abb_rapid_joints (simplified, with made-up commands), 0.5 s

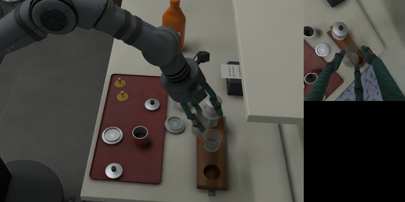R joints 29 -33 50 75 -5 34 77, 779 -28 172, 44 6 -90, 89 10 44, 59. Torso joints 815. Camera 673 -662 979, -5 64 -76, 100 7 0
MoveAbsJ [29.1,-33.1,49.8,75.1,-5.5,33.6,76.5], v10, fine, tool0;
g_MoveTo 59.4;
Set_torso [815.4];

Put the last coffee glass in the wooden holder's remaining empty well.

MoveAbsJ [24.4,-19.9,61.9,59.0,-10.5,38.2,81.8], v300, fine, tool0;
g_MoveTo 20.9;
